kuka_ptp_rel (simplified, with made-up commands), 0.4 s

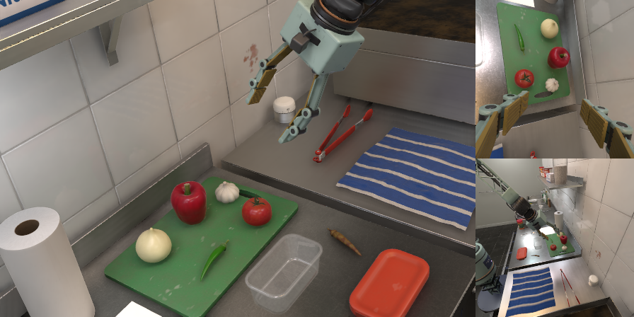R joints 19 26 113 55 25 34, 830 -160 243, 51 18 -84, 85 -24 47, 102. Torso joints 155. Camera 209 630 801, 57 -61 -55, -78 -61 -12

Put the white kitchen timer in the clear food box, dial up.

PTP_REL {A1 3.31, A2 4.22, A3 -5.85, A4 -3.04, A5 4.79, A6 -15.32}
GRIP(101.7)
